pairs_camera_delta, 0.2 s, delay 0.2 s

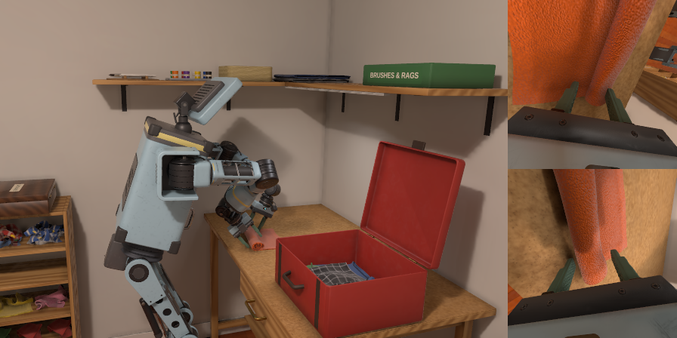R -3 323 1997, 60 74 32, 76 -65 7, 66. L 0 286 2181, -44 90 6, -86 -40 -33, 50. Base. Camera 767, 2 -98 -21

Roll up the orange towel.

R: position x=-1 y=+2 z=+1 rotation rx=+0.1 ry=+0.0 rz=-0.4 grip=-8 | L: position x=+0 y=+0 z=+0
